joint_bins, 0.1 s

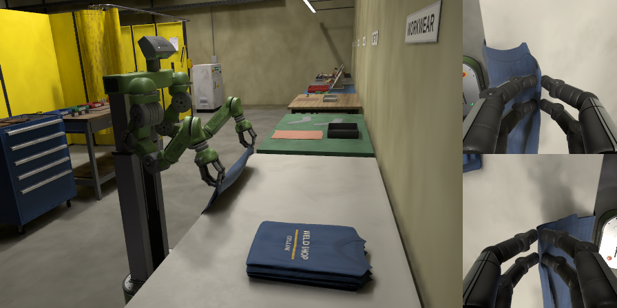R joints 23 -41 86 89 127 150 -78, 433 -306 940, 37 0 -93, -93 2 -37, 0, tips 18 -8 147, 18 7 146, -18 8 147, -18 -7 148. L joints 20 -39 85 88 126 150 -78, 443 292 940, 37 0 -93, 93 -2 37, 0, tips 18 6 146, 18 -10 146, -18 -10 146, -18 6 147. Torso joints 621. Base. Camera 874 -1580 1448, -27 92 -28, 96 27 -5

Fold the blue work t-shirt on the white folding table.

128 128 128 128 128 128 128 0 128 128 128 128 128 128 128 128 128 128 128 128 128 128 128 128 128 128 128 0 128 128 128 128 128 128 128 128 128 128 128 128 128 128 128 128
